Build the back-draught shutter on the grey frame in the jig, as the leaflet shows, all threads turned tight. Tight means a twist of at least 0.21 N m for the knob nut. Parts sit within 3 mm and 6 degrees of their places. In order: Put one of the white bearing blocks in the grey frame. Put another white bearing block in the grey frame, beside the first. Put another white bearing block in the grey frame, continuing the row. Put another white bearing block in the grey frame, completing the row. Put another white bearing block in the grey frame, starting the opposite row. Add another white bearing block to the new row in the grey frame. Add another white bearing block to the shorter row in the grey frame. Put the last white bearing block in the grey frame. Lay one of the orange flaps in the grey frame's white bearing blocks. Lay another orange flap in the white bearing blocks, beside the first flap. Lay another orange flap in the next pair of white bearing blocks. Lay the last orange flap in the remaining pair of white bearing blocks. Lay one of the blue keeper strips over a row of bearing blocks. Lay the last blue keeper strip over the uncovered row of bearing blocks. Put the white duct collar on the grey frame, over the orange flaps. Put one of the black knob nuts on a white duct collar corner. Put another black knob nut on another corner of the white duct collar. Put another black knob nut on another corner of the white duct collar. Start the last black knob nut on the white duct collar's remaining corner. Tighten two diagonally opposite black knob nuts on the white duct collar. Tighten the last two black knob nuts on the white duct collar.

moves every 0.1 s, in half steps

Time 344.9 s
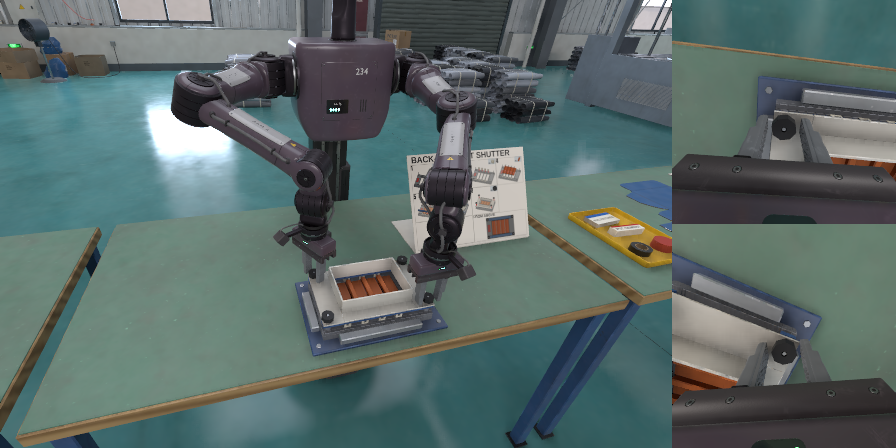C533 R489647415500600500424500565038e426544437 L557647396500600500408500461038e573555465

R500498503500392500500 L500498506500392500500
R502498501498392499500 L502498504500390500500e486504498
R502498501498390499500e517476496 L502500507500390500500
R500498503500392500500 L500496506498392499500e491500498
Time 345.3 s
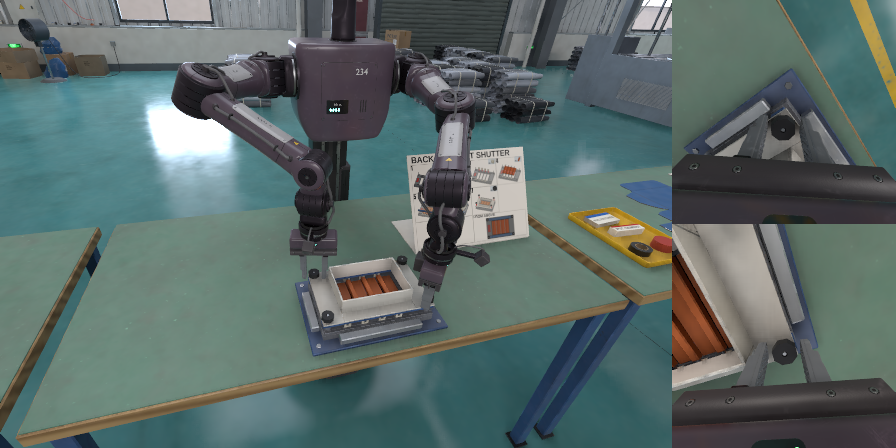C533 R489647415500600500401501487038e429539436 L557647396500600500467500406038e573555465

R500496503500392500500 L501498508500392500500e493500499
R500498503498390499500 L502498507500390500500e489502498
R502496501498390499500e513492498 L502496504500390500500
R500500503500392500500e504506495 L500498506500392500500e487506500
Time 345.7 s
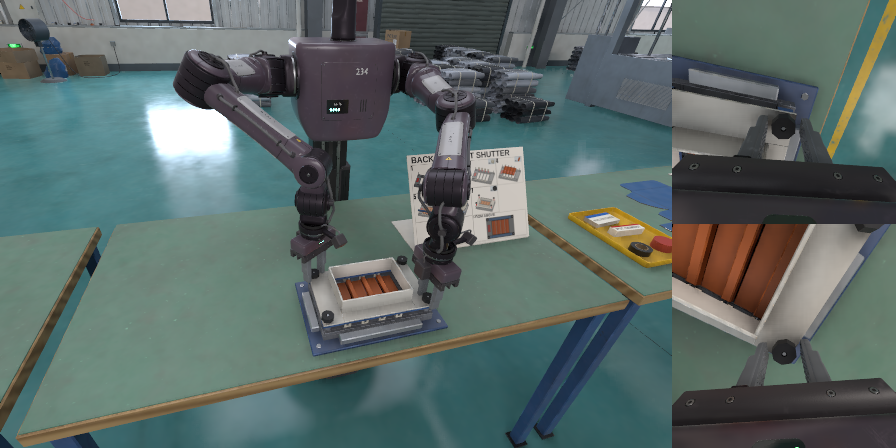C533 R489647415501600500443500418038e431535436 L557647396500600500548500412038e573555465

R500500503500392500500e504506498 L501500508500392500500e493502499
R500498503500392500500e501508498 L502498507500390500500e492502501
R500498503498390499500 L503498505500390500500
R500498503498390499500e504502495 L500498506500392500500e487506500
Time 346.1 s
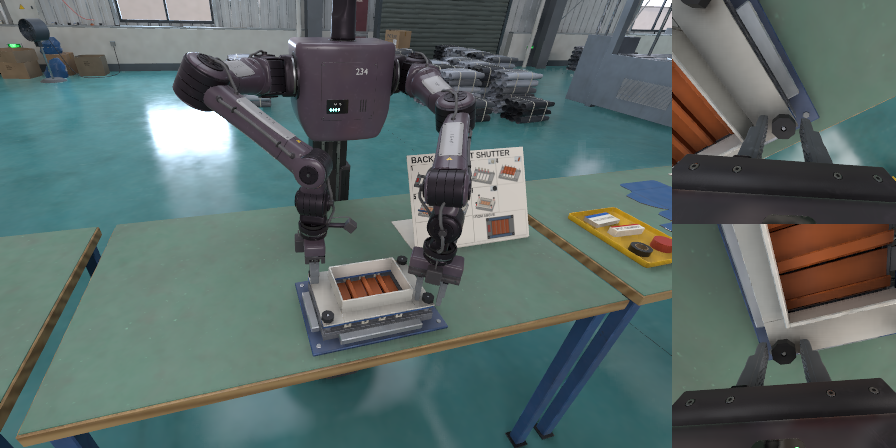C533 R489647415501600500522500403038e431535436 L557647396500600500597500476038e573555465

R502498501500394500500 L499498507500394500500e490498499
R500498503500410500500 L502496504498410499500
R500498503499432502500 L500498506500432500500
R502498504499462502500 L502500507499462502500
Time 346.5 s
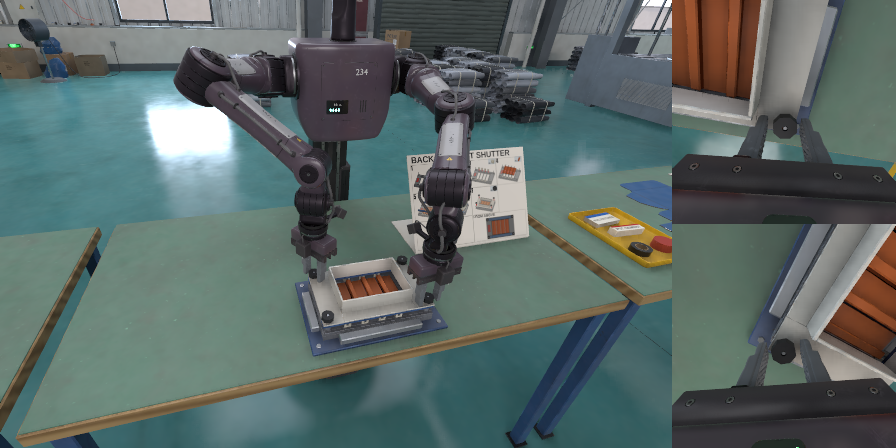C533 R489647415500600500579500439038e432533436 L557647396500600500590500543038e572556465

R500498503500488500500 L502500507499488502500
L502498507500498500500
hold
R502498501500500500462 L498496506500500500462
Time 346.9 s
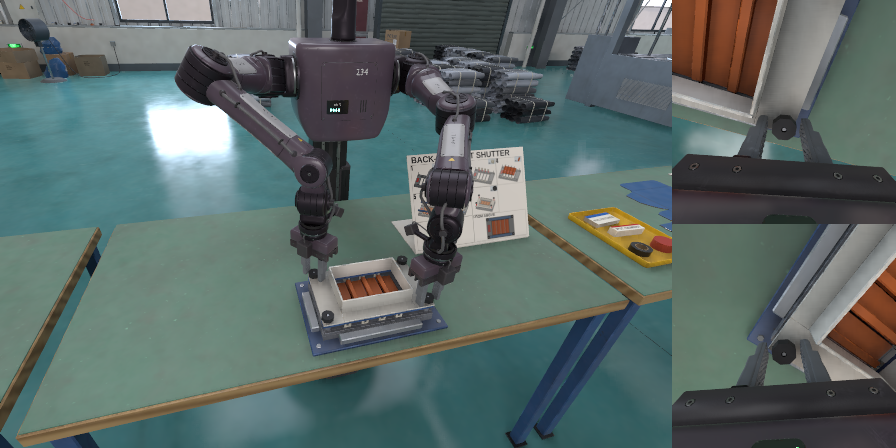C533 R489647415500600500582500443038e432532436 L557647396500600500588500548038e573556465

R502498501 L500496506
hold
hold
hold
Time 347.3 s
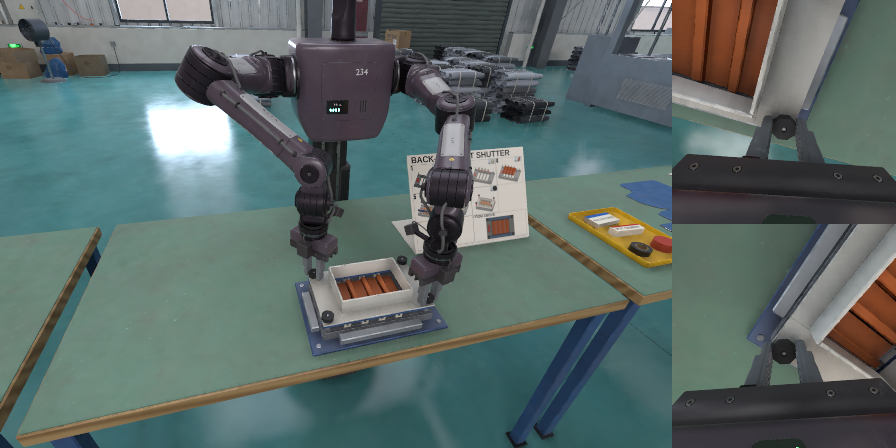C533 R489647415500600500582500443026e433532436 L557647396500600500588500548026e573556465

hold
R502498501500506500500 L500498506500508500500
R502498501500538500500 L500498506500544500500
R502498501500572500500 L500498506500582500500
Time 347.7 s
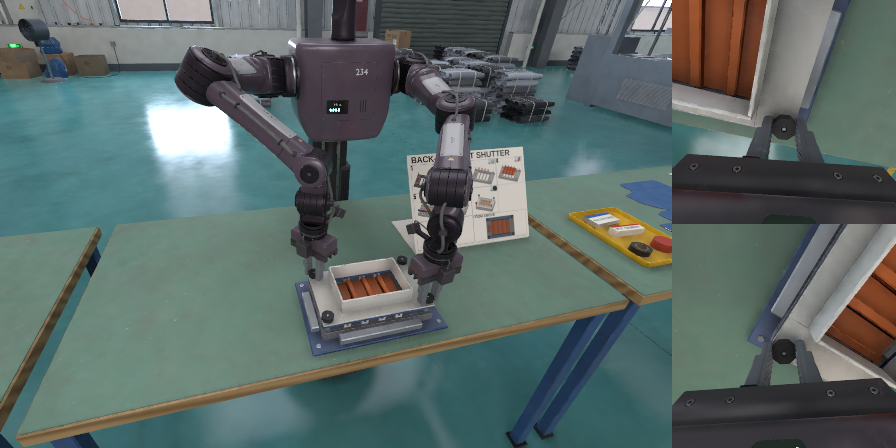C533 R489647415500600500575500433026e432533436 L557647396500600500594500535026e573555465

R500498503500592500500 L500498506500602500500
R500500503500604500500 L500498506500608500500e491480498
R500500503500608500500 L500498506500608500500
R500500503500608500500 L500498506500608500500
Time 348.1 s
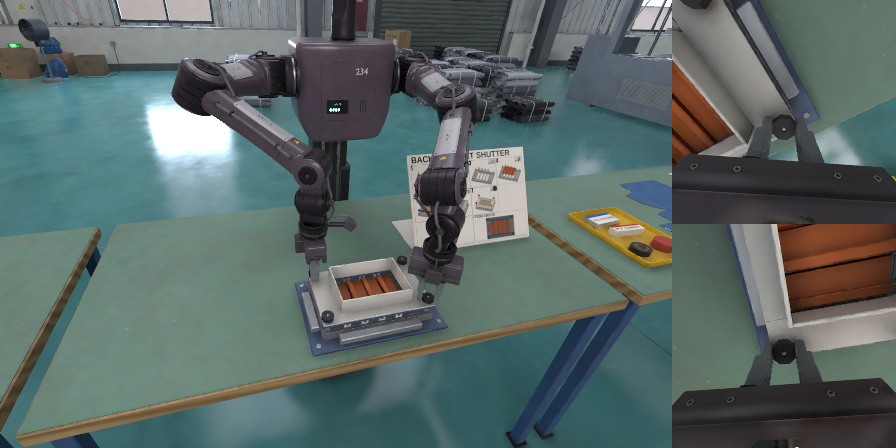C533 R489647415501600500508500400026e429539436 L557647396500600500590500457026e573551464

R500500503500610500500 L500498506500610500500
R500500503500610500500 L500498506500608500500
R502500504500608500500 L500498506500608500500
R502500504500608500500 L500498506500610500500e490500497
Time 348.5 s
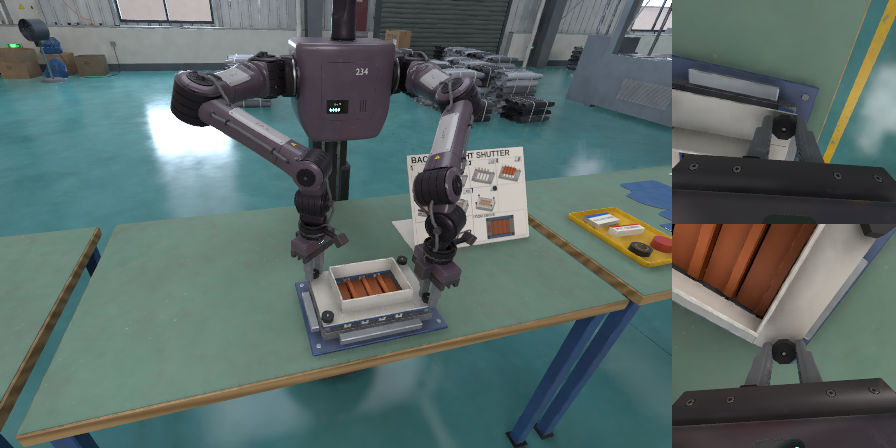C533 R489647415501600500432500427026e426545437 L557647396500600500529500404026e573547464

R502500504500608500500 L500498506500608500500e491512498
R502500504500610500500 L500498506500608500500e491512498
R502500504500610500500 L500498506500608500500
R502500504500608500500e503516500 L500498506500608500500e488502495
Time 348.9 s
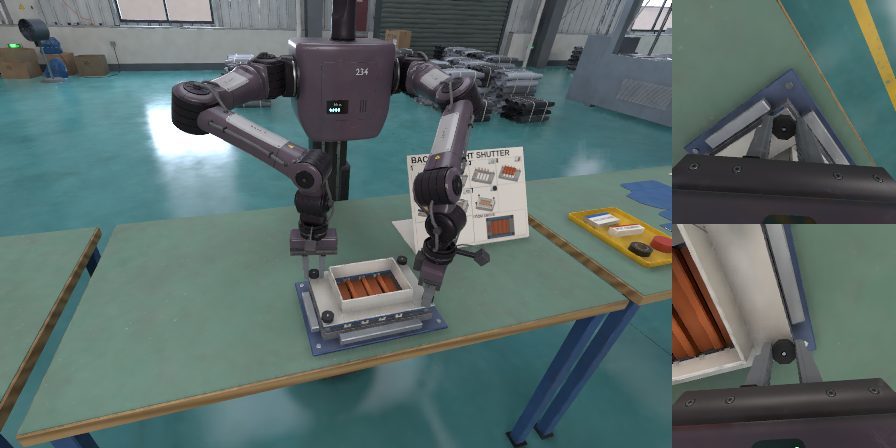C533 R489647415500600499400500502026e424550437 L557647396500600500449500414026e573546464

R502500504501608498500 L500498506500610500500e490508497
R502500504501608498500 L500498506500610500500e490510497
R502500504501610498500 L500498506500608500500e490510497
R502500504501610498500e506510500 L500498506500608500500e491512498
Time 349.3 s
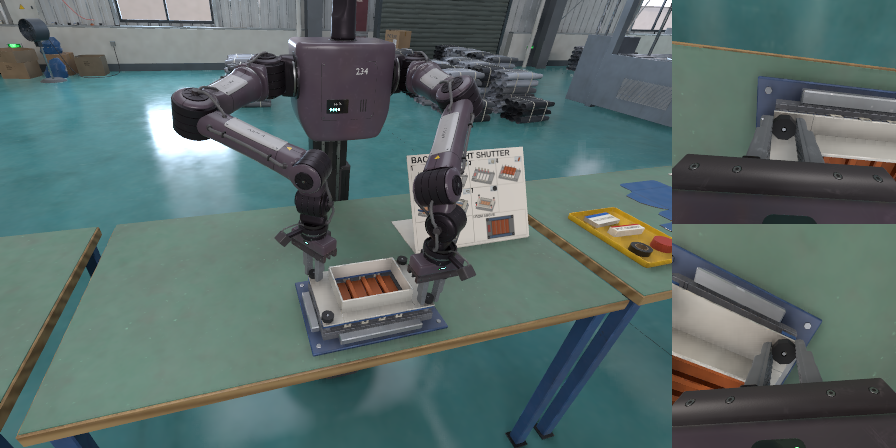C533 R489647415500600500434500575026e423553438 L557647396500600500402500481026e573547464

R502500504501608498500e507502498 L500498506500610500500e490508497
R502500504501606498500 L500498506500608500500e489506498
R503500503501600498500e505500497 L500498506500606500500e489508498
R503500503500588500500 L500500506500600500500e489508498
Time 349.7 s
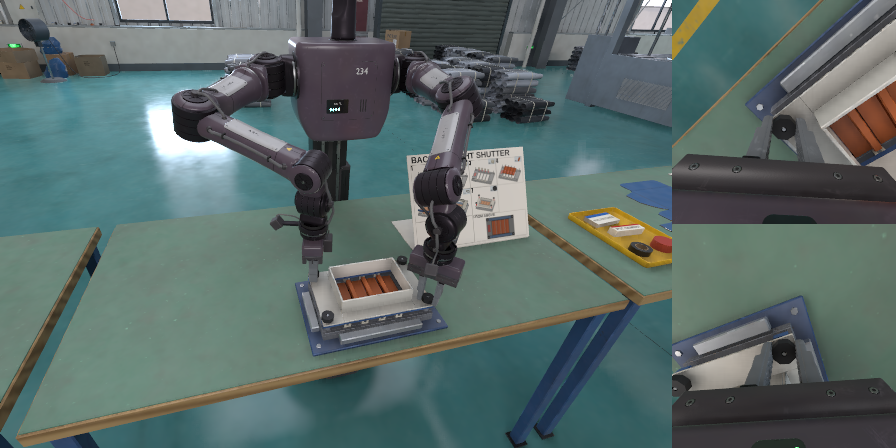C533 R489647415500600500508500600026e424553438 L557647396500600500419500559026e573547464

R503500503500570500500 L500498506500578500500
R503500503500556500500 L500498506500558500500e490506497
R503500503500550500500e503506500 L500498506500552500500
R503500503500550500500e505494497 L500498506500550500500e490510499
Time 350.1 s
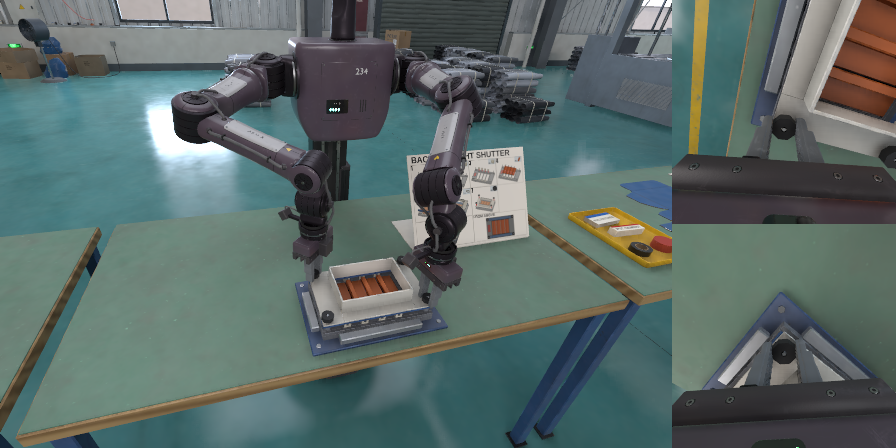C533 R489647415500600500552500585026e423554438 L557647396500600500458500591026e573546464

R503500503500550500500e505490497 L500498506500550500500
R503500503500546500500 L500498506500546500500e490508499
R503500503500530500500 L500498506500530500500
hold
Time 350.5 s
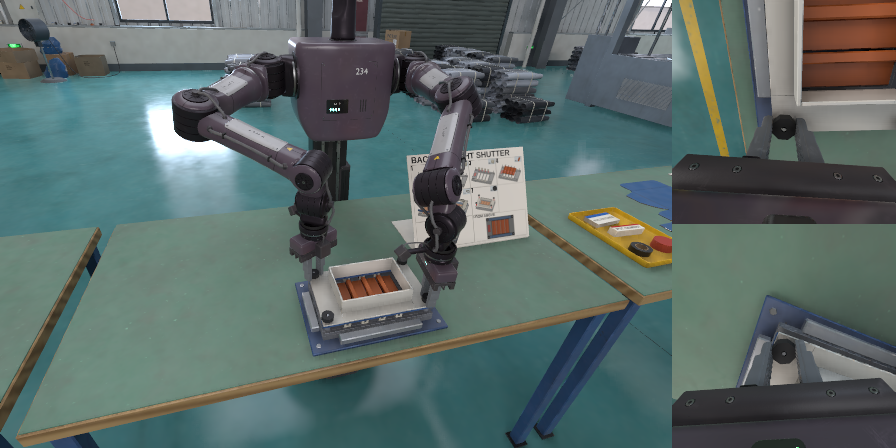C533 R489647415500600500575500567026e424553438 L557647396500600500486500599026e573547464

hold
R503500503498504499540 L500498506500504500540
R503500503498504499540 L500498506500504500540
R502500501500502500540 L500498506500502500540
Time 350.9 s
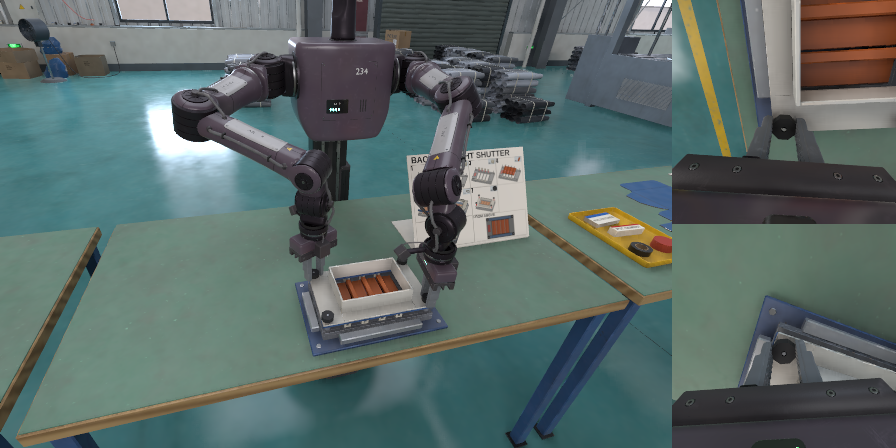C533 R489647415500600500576500565026e424553438 L557647396500600500487500599026e573547464

R502500501500502500540 L500498506500502500540
R500498503500502500533 L500498506500502500540
L500498506500502500540
L500498506500502500540
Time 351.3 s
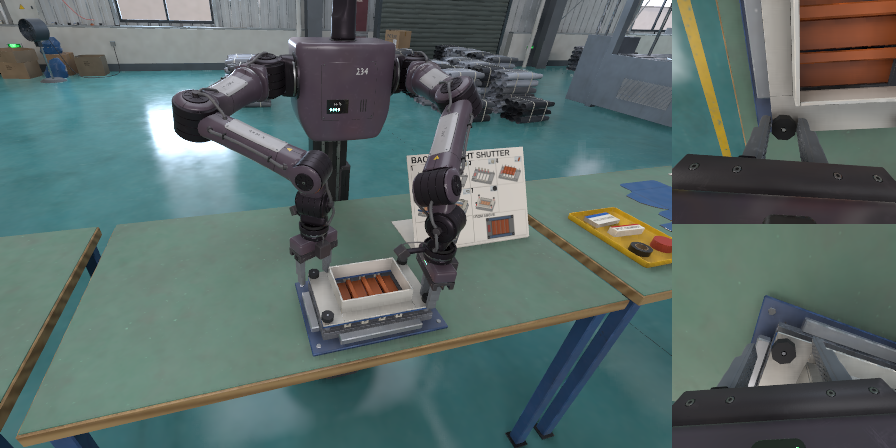C533 R489647415500600500576500565066e424553438 L557647396500600500488500599039e573547464

L502498504500502500532
hold
hold
L503500505
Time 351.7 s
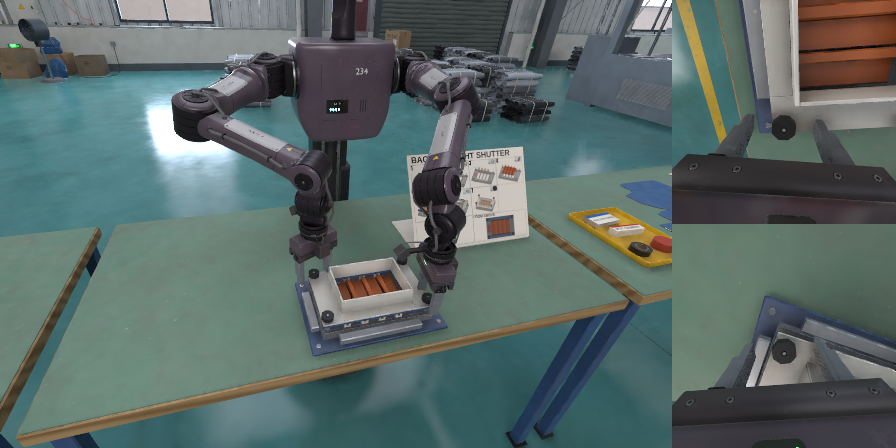C533 R489647415500600500576500565070e424553438 L557647396500600500489500599071e572547464

hold
R502496504 L502496504
R502484504 L500482506
R500468503e500468497 L503462508
R495444506e497438497 L511436515
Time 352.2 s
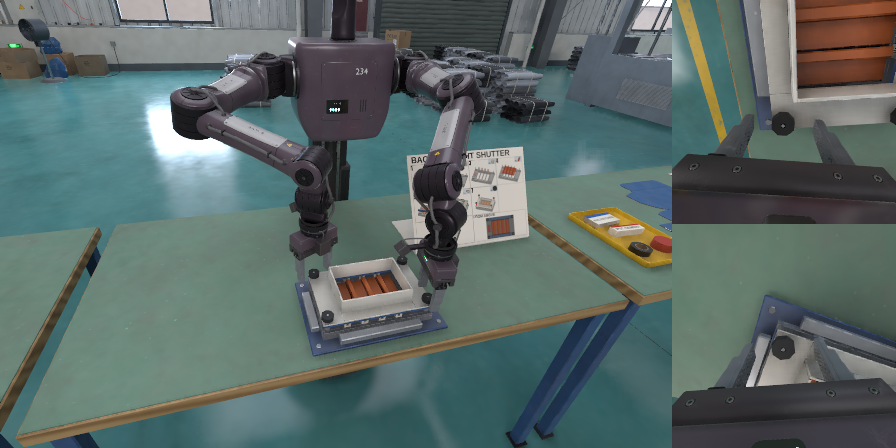C533 R489644415500600500576500565070e423550438 L557644396500600500489500599071e574544464

R488422514 L522414524
R474418530e474416515 L534412537
R459426544e465406525 L542426547500498500500
R450440552e456438533 L537454540
